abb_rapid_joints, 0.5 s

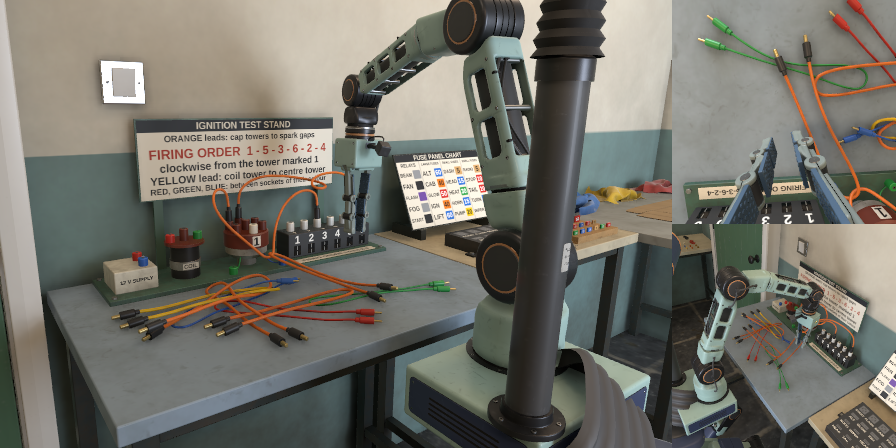R joints 3 14 -4 98 4 70 -22, 478 -33 124, -2 6 -100, -24 97 6, 24. Torso joints 164. Base. Camera -398 655 387, 79 -57 -23, -58 -81 2
MoveAbsJ [2.9,13.9,-3.7,97.6,4.2,70.3,-21.9], vmax, fine, tool0;
g_MoveTo 23.5;
Set_torso [163.8];
Set_base [0.0,0.0,0.0];

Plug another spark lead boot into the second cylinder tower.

MoveAbsJ [-6.9,27.7,-1.5,90.4,-1.3,92.6,-4.5], vmax, fine, tool0;
